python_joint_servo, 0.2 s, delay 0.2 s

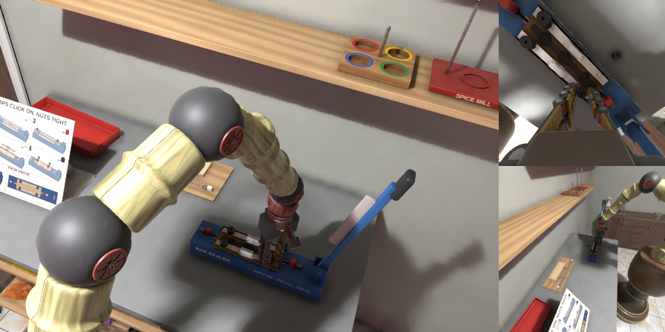R joints 17 22 37 87 0 34 -68, 575 -164 98, 0 0 -100, 78 -63 0, 27. Torso joints 258. Base. Camera -121 -322 1081, 69 25 -68, 42 -90 9
arm.servo_j([0.293, 0.385, 0.640, 1.518, 0.000, 0.593, -1.184])
arm.gripper.move(0.027)
torso.move(0.258)
base.move(0.000, 0.000, 0.000)

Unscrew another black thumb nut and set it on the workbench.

arm.servo_j([0.294, 0.385, 0.639, 1.517, 0.000, 0.598, -0.181])
